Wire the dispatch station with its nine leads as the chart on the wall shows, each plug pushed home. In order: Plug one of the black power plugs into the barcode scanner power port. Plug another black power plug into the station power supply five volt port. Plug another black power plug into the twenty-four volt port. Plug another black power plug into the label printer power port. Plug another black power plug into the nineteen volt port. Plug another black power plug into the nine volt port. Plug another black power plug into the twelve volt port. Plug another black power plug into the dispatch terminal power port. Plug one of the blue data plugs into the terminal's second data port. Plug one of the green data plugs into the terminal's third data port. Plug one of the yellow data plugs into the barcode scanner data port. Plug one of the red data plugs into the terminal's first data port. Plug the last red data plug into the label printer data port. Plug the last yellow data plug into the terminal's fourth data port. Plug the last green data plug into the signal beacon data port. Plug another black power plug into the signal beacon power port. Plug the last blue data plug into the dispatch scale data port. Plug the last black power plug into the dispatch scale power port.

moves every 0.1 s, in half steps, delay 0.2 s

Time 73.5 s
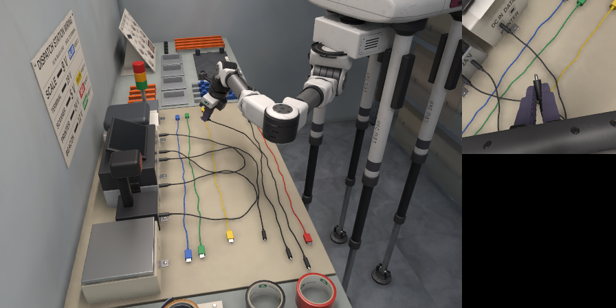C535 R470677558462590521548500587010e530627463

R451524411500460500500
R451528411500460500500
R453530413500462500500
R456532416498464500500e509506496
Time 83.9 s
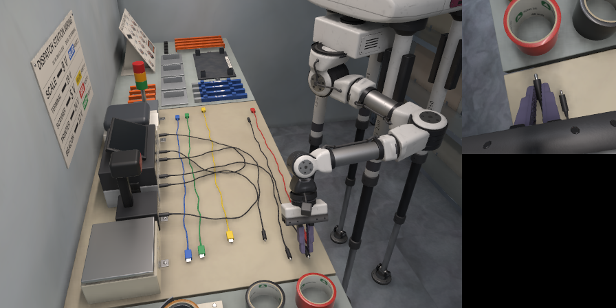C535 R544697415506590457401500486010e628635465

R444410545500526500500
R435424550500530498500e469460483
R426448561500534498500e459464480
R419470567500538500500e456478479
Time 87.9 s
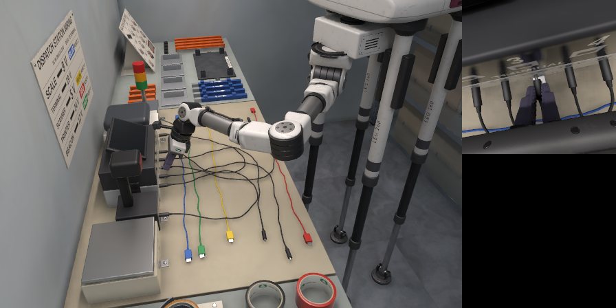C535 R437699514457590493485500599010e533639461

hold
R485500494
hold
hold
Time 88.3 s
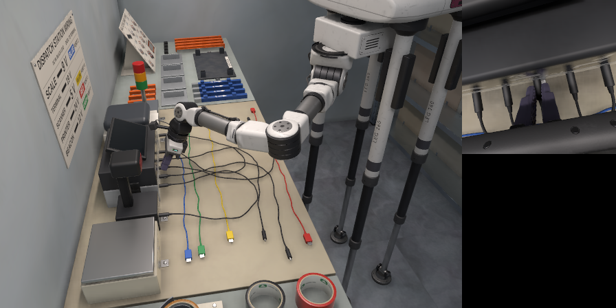C535 R435699514458591493485501599010e532639463

R494500499e505492495
R502498500e507496496
R504498501e507498496
hold
hold
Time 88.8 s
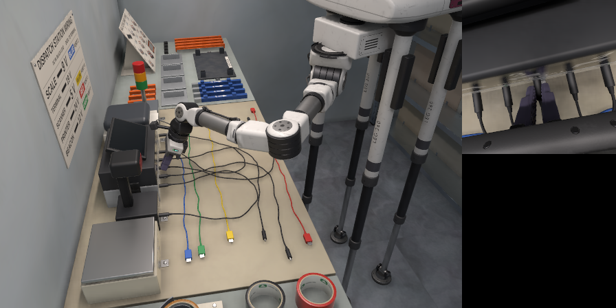C535 R435699514457590493485501599010e532638462

hold
R504498501500502500513
hold
hold
hold
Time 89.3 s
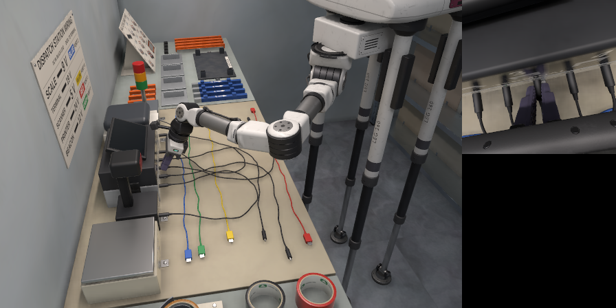C535 R435699514456589493485501599010e532638462

hold
hold
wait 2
R517472498500496500500
R536446494500492500500
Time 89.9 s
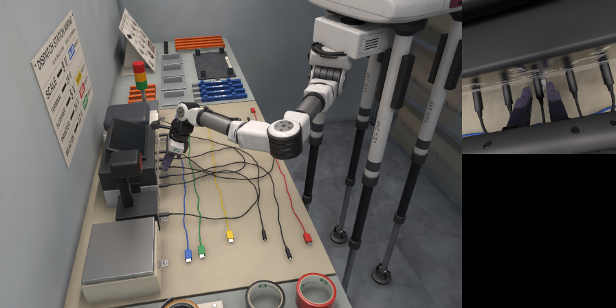C535 R436699514456589493485501599023e533638462

R569450479500486500500e550472473
R594474467500478498500e569484467
R607492455500470498500e582492466
R608498449500466500500e587498469
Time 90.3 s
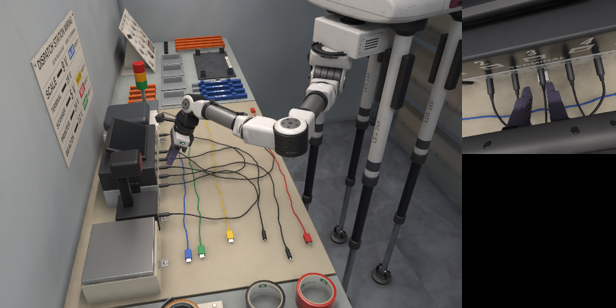C535 R443691512456589491480501598023e538634459

R604500440500462500500e591496472
R597500434500460498500e589498478
R588500430500458498500e586496483
R582502429500458498500e583496489
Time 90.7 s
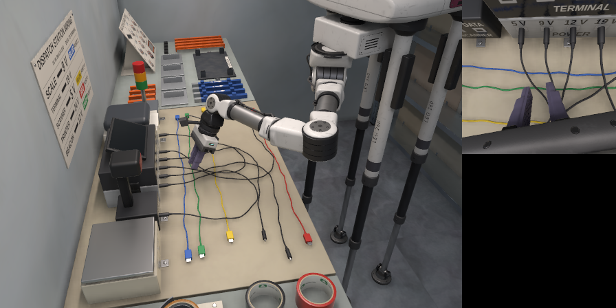C535 R465690502459589481458500591023e556633452

R578504430500458498500e580498492
R576502429500460500500
R574500429500460500500
R574498429500458500500e579496504
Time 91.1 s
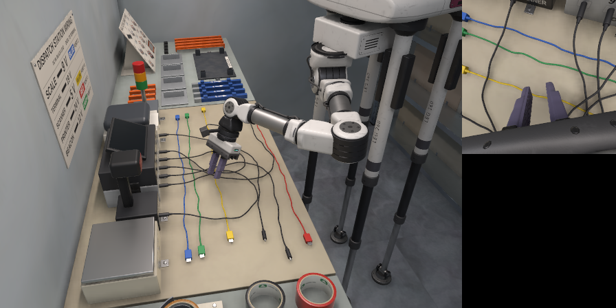C535 R482690487467590471433500574023e574633449

R576500431500458498500
R576500431500460498500
R574502431500460498500
R570502430500458500500e566496515
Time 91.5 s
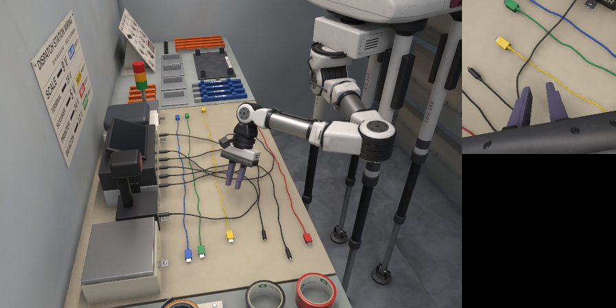C535 R498690473477590462414500552023e591633450

R563506431500458500500
R556510429500460500500
R542516428500460500500
R529520427500460498500e505508503
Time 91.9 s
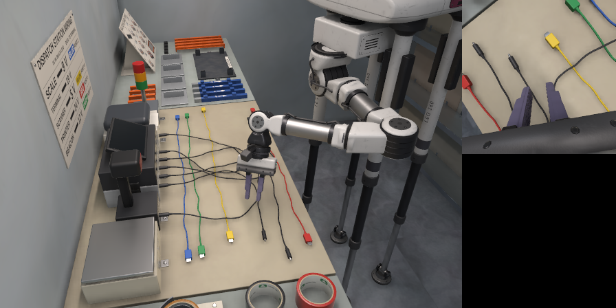C535 R513690458489590458403500524023e605633454

R512526431500462498500e491510496
R500526438500468500500e481510494
R497518462500482500500e484514496
Re494504499
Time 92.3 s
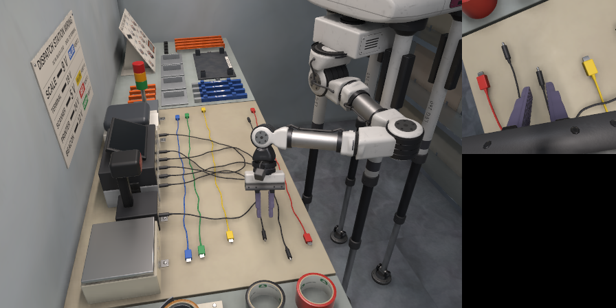C535 R519693445500590457400500499023e608636455

hold
R500500502498500500500
hold
hold
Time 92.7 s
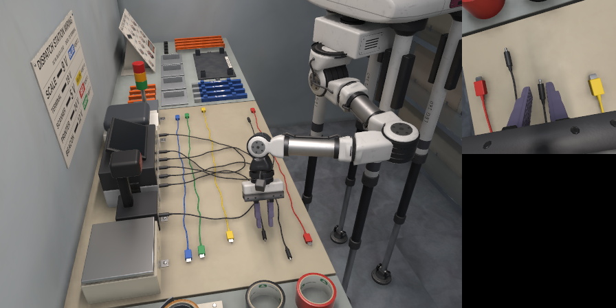C535 R519697438505590457401500488023e606637454

R499520504500506502500
R498538510500510502500
R500542510500510500500
R499534504500506500500
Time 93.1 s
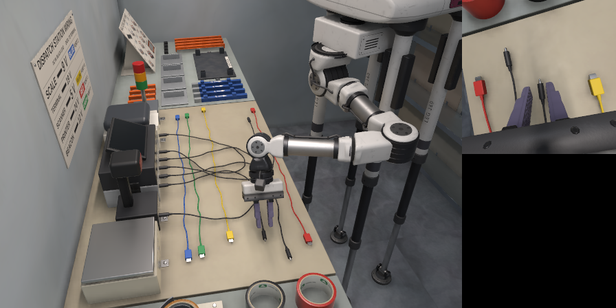C535 R518698439505590457401500489023e606638454

R500528500
R500526500e498510501
R500516500e498502500
hold
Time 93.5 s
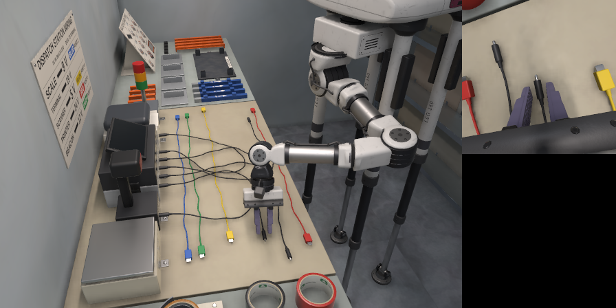C535 R518705440502590456400500494023e607642455

hold
R500502500500500500477
hold
hold
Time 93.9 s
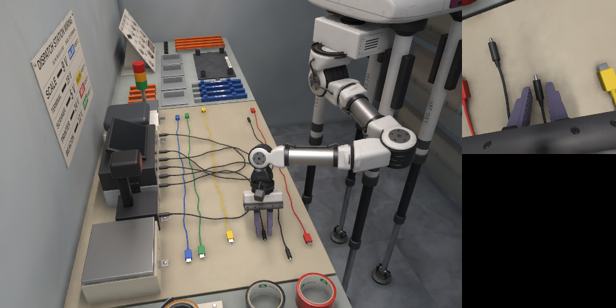C535 R518707440502590456400500494023e606642455

hold
hold
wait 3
R498470501
R495438505502504500500
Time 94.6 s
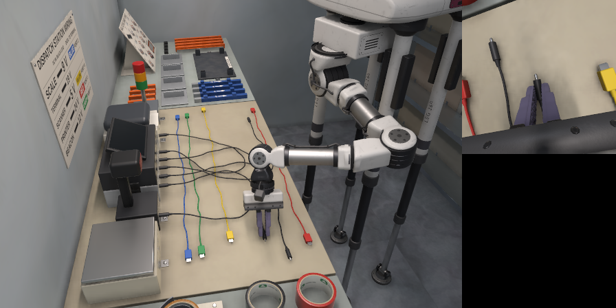C535 R518707440503590456400500494010e606642455

R481418520500512500500e494456492
R464420539500520500500
R446434557500530500500
R435448569500536500500e446474485
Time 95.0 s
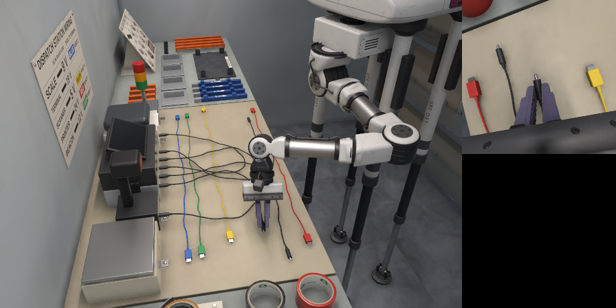C535 R517697442501590457400499498010e606637454

R429460574500540500500e438476485
R429468576500540500500e435482487
R431476574500540500500e437488489
R431480574500540500500e432490492
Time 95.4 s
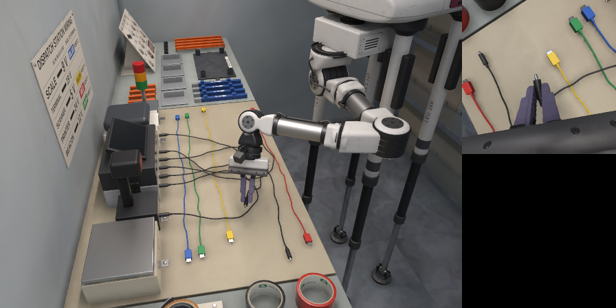C535 R506686453492590457402500518010e596631451

R429484576500540500500e428494493
R429482576500538502500e427494497
R431482576500538502500e428490502
R431484576500540500500e430490502
